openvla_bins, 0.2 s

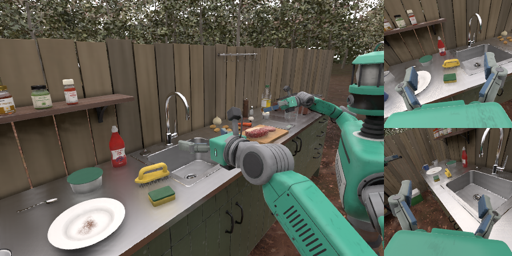R 413 -107 1119, -95 22 -23, -20 16 97, 116. L 28 27 580, -52 -18 84, 85 -23 47, 116. Base. Camera 1448, -3 -95 -31

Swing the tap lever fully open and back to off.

128 128 128 128 128 128 255 128 128 128 128 128 128 255 159 147 152
